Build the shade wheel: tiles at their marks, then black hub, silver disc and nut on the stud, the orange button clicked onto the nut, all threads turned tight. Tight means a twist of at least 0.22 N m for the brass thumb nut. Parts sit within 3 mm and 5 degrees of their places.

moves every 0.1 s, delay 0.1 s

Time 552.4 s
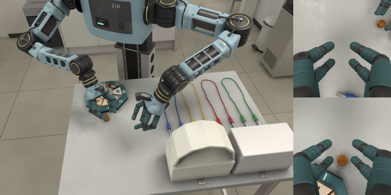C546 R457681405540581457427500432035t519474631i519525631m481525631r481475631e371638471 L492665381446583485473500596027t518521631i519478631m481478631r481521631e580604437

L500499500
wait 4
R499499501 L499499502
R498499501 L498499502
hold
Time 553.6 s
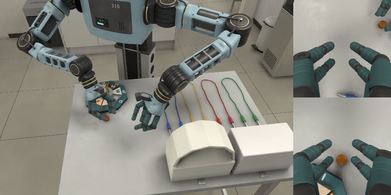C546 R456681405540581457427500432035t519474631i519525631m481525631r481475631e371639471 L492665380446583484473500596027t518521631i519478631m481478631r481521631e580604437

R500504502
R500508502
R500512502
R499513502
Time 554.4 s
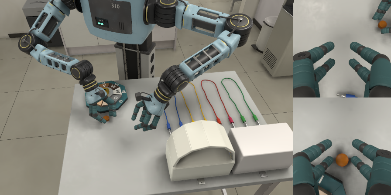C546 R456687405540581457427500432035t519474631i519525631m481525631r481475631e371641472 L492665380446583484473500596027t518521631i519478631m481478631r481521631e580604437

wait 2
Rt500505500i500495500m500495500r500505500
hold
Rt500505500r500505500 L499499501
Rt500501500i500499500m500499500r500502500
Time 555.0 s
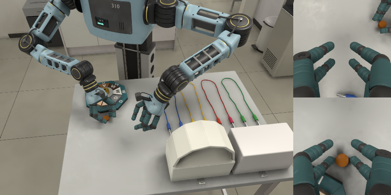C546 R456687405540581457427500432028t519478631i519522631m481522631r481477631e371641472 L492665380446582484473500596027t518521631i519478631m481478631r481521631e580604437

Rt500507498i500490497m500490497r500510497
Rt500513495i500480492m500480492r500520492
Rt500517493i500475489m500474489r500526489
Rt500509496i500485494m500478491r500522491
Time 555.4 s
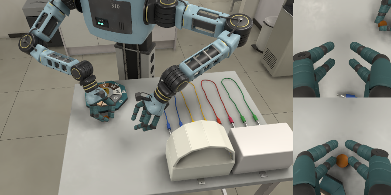C546 R456687405540581457427500432004t519489628i519509627m481518630r481482630e371641472 L492665380446583484473500596027t518521631i519478631m481478631r481521631e580604437

R500497502t500490504i500514506m500501501r500500501
R500494502r500499501
R499489501i500513505m500500501r500500501
R499484501
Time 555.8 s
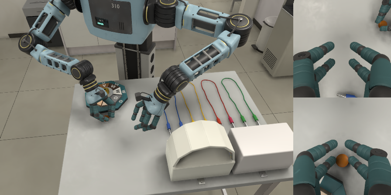C546 R456686405540581457427500432015t519483630i519515630m481520631r481480631e371641472 L492665380446582484473500596027t518521631i519478631m481478631r481521631e580604437

R499484501r500502500
Rm500498500
R500494501
R500497501r500503499
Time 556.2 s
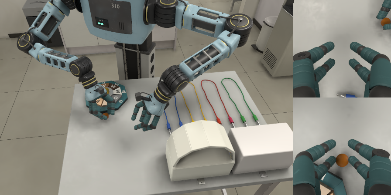C546 R456682405540581457427500432020t519482631i519518631m481520632r481480632e371639472 L492665380446582484473500596027t518521631i519478631m481478631r481521631e580604437

Rm500497499
hold
hold
R500489501m500497499r500503499
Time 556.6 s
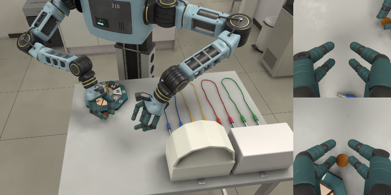C546 R456681405540581457427500432020t519482631i519518631m481520632r481480632e371639471 L492665380446582484473500596027t518521631i519478631m481478631r481521631e580604437

R499479502m500496499
R499471507500498500500
R498471515500495500500r500504499
R496477530500489500500
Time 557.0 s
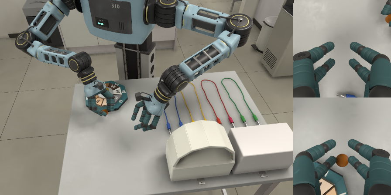C546 R456675406540581458427500431020t519482631i519518631m481520632r481480631e370637471 L492665380446582484473500596027t518521631i519478631m481478631r481521631e580604437

R495486545500483500500m500496499
R493494557500478500500
R493498563500476500500
R493500563501476500500m500495498
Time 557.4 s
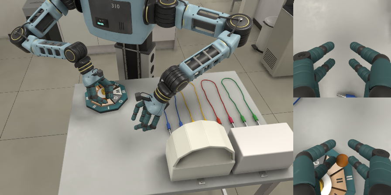C546 R455671420547581465441499420020t519482631i519518631m481520632r481481631e364634475 L492665380446582484473500596027t518521631i519478631m481478631r481521631e580604437

R494501560501477500500r500505498
R495503548501482500500
R497505534501487500500
R498505520
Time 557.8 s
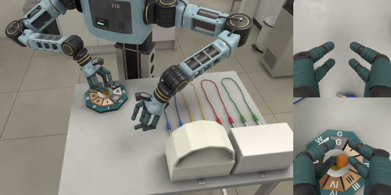C546 R453671437554581476460500408020t519482631i519518631m481519631r481481631e356632484 L492665380446582484473500596027t518521631i519478631m481478631r481521631e580604437

R499503510501496500500m500495499
R499501504500498500500
R500500502r500505499
hold
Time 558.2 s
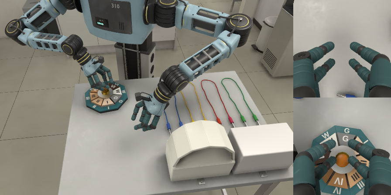C546 R453672440555581479465500406020t519482631i519518631m481519631r481481631e355632486 L492665380446583484473500596027t518521631i519478631m481478631r481521631e580604437

Rm500494499
Rm500494498
R499500501
R499501501r500506498
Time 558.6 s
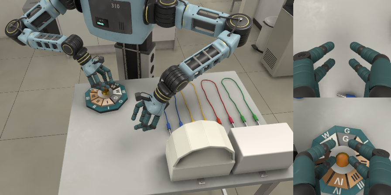C546 R453672441555581479465500406020t519482631i519518631m481519631r481481631e355632486 L492665380446582484473500596027t518521631i519478631m481478631r481521631e580604437

R500503501
R500505501
R500506501
R500506501
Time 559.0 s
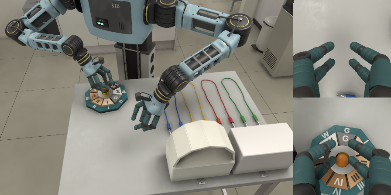C546 R453673440555581479465500406020t519482631i519518631m481519631r481481631e355632486 L492665380446583484473500596027t518521631i519478631m481478631r481521631e580604437

R500505501r500507498
hold
R499502501m500494498
hold
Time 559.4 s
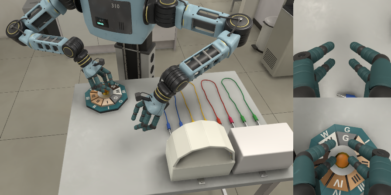C546 R453675440555581479465500406020t519482631i519518631m481519631r481481631e355633487 L492665380446583484473500596027t518521631i519478631m481478631r481521631e580604437

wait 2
Rt500493500i500508500m500501499r500499499
Rm500503499r500498499
Ri500506500m500504499r500497499
Rm500504500r500497500
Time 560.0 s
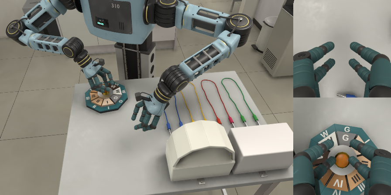C546 R453675440555581479465500406030t519476631i519523631m481520630r481480631e355633487 L492665380446582484473500596027t518521631i519478631m481478631r481521631e580604437

Rr500496500
Rm500503501r500496501
R500497501
R500492501
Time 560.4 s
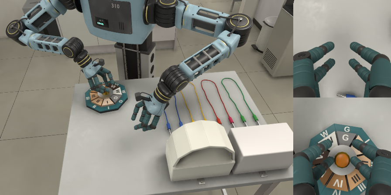C546 R453675440555581479465500406035t519475631i519525631m481524630r481476630e355633487 L492665380446583484473500596027t518521631i519478631m481478631r481521631e580604437

R500488502
R501484504
R503486510
R506490519
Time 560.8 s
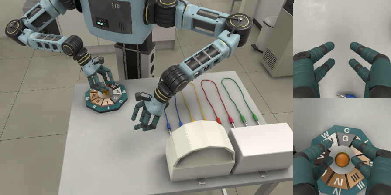C546 R453672441555581479465500406035t519475631i519525631m481525631r481475631e355632486 L492665380446583484473500596027t518521631i519478631m481478631r481521631e580604437

R506496521
R505501516
R502504509
R501506504
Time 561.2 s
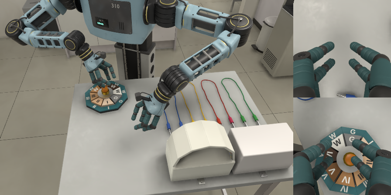C546 R455670446555581479465500406035t519475631i519525631m481525631r481474631e355632487 L492665380446582484473500596027t518521631i519478631m481478631r481521631e580604437

R500507502
R500508501
R500507501
R499508502
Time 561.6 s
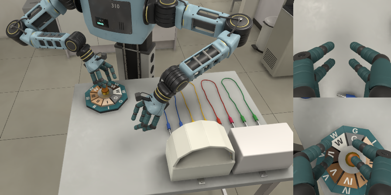C546 R455672446555581479465500406035t519475631i519525631m481525631r481474631e355633487 L492665380446583484473500596027t518521631i519478631m481478631r481521631e580604437

R499510502
R499511501
R499511501
Rm500501502
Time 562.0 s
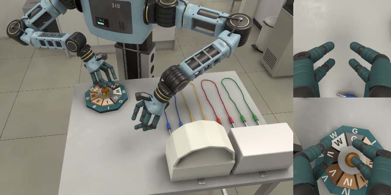C546 R455673446555581478465498406035t519475631i519525631m481525630r481474631e355633488 L492665381446582484473500596027t518521631i519478631m481478631r481521631e580604437

Rm500502503
hold
hold
R499505502m500503504
R499501502
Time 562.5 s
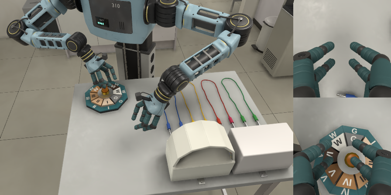C546 R455673446554581477465497406035t519475631i519525631m481524629r481474631e355633488 L492665381446582484473500596027t518521631i519478631m481478631r481521631e580604437

R499496502m500504504
R499492500
R496491491
R494492483m500502500
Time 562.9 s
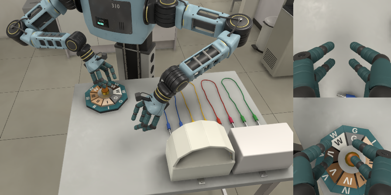C546 R455672446554581479465499406035t519475631i519525631m481526633r481474631e355633487 L492665380446583484473500596027t518521631i519478631m481478631r481521631e580604437

R493500483m500499498
R495508488m500498498
R497514494
R498515498
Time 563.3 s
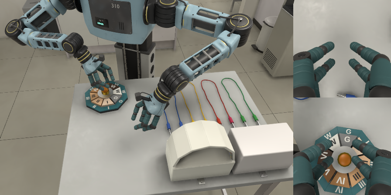C546 R453671441555581480465500406035t519475631i519525631m481526632r481474631e355632486 L492665380446582484473500596027t518521631i519478631m481478631r481521631e580604437

R499512500
hold
hold
hold
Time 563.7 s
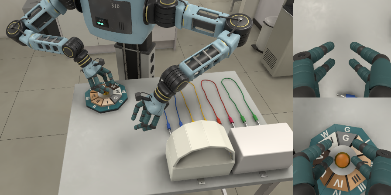C546 R453675440555581480465500406035t519475631i519525631m481525631r481474631e355633487 L492665380446583484473500596027t518521631i519478631m481478631r481521631e580604437

hold
Rt500504500i500495500m500494499r500505500
hold
Rt500504500m500494500r500505500
Rt500504500i500496500r500504500
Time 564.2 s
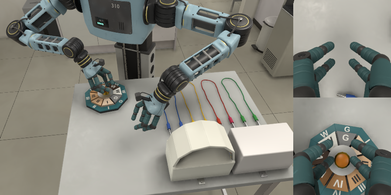C546 R453675440555581479465500406029t519477631i519522631m481522631r481478631e355633487 L492665380446583484473500596027t518521631i519478631m481478631r481521631e580604437

Rt500505499i500492498m500492498r500509498
Rt500512496i500481493m500480492r500520492
Rt500515493i500475488m500473487r500527487
R499498501t500497502i500505502m500500501r500500501
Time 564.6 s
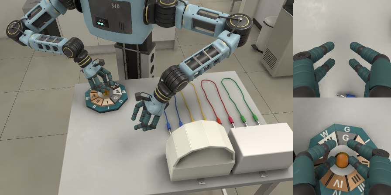C546 R453675440555581479465500406013t519484629i519513629m481519631r481481631e355633487 L492665380446583484473500596027t518521631i519478631m481478631r481521631e580604437

R499496501m500500501r500499501
hold
hold
Ri500503501r500502499
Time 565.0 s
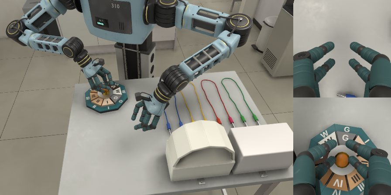C546 R453675440555581479465500406017t519482631i519515630m481520632r481480632e355633487 L492665380446583484473500596027t518521631i519478631m481478631r481521631e580604437

Rm500498499
Rr500503499
hold
Rt500494500i500506500m500504499r500497499
Rt500493500i500508500m500507499r500494499
hold
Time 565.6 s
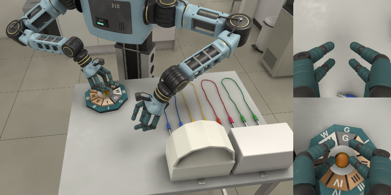C546 R453674440555581479465500406026t519479631i519521631m481521631r481479631e355633487 L492665380446583484473500596027t518521631i519478631m481478631r481521631e580604437

Rm500504500r500496500
Ri500501500
R500498501
R500496501
R500488502
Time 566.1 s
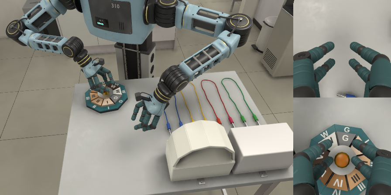C546 R453674440555581479465500406035t519475631i519526631m481526631r481475631e355633487 L492665380446583484473500596027t518521631i519478631m481478631r481521631e580604437

R499480502
R497468501
R493459499
R482458494
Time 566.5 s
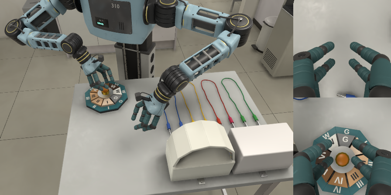C546 R453669440555581479465500406035t519475631i519526631m481526631r481474631e354631486 L492665380446582484473500596027t518521631i519478631m481478631r481521631e580604437

R468461490
R455466485
R446469482
R444472482
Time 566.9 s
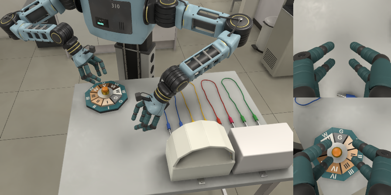C546 R445656437555581479465500406035t519475631i519526631m481526631r481474631e350623488 L492665380446582484473500596027t518521631i519478631m481478631r481521631e580604437

R447474482
R455478485
R466483489
R479489493
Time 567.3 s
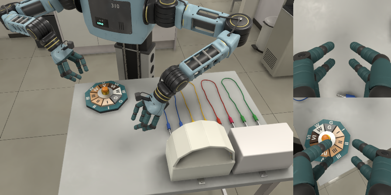C546 R428648431555581480465500406035t519475631i519526631m481526631r481474631e345617497 L492665380446582484473500596027t518521631i519478631m481478631r481521631e580604437

hold
hold
hold
hold
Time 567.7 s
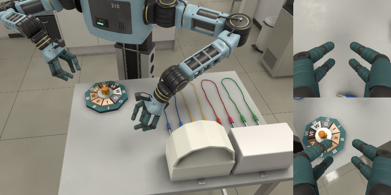C546 R423645429555581479465500406035t519475631i519526631m481526631r481474631e344616499 L492665380446583484473500596027t518521631i519478631m481478631r481521631e580604437

hold
hold
hold
hold
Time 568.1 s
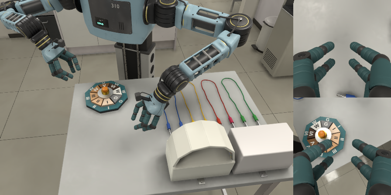C546 R423645429555581479465500406035t519475631i519526631m481526631r481474631e344616499 L492665380446583484473500596027t518521631i519478631m481478631r481521631e580604437

hold
hold
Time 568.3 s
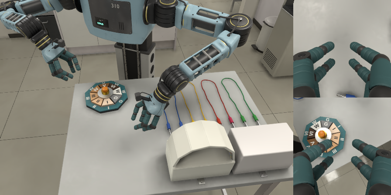C546 R423645429555581479465500406035t519475631i519526631m481526631r481474631e344616499 L492665380446583484473500596027t518521631i519478631m481478631r481521631e580604437

R500500501
hold
hold
hold
R500500502
done
